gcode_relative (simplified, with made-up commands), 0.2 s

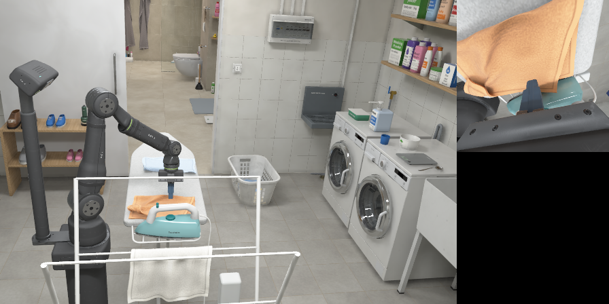R 371 139 960, -1 -23 -97, 100 -6 1, 0. Camera 296 -1569 1928, 17 90 -39, 98 -16 7

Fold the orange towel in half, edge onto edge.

G91 G1 X4.8 Y-15.1 Z-23.2 A-0.9 B0.1 C0.8 S0.0
